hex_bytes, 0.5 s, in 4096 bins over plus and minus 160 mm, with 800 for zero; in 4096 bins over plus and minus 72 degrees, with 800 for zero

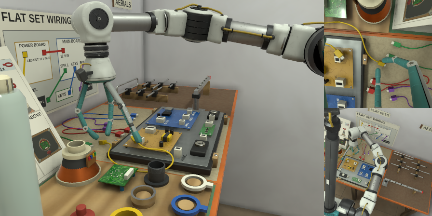R -153 267 638, 4 100 -3, -73 5 68, 106, tips 0 -138 177, 17 10 199, -17 10 200. Base. Camera 1042, 0 29 96, 100 -1 0

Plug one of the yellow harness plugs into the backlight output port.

80180089E800800800655800800800800800800800800800800800800
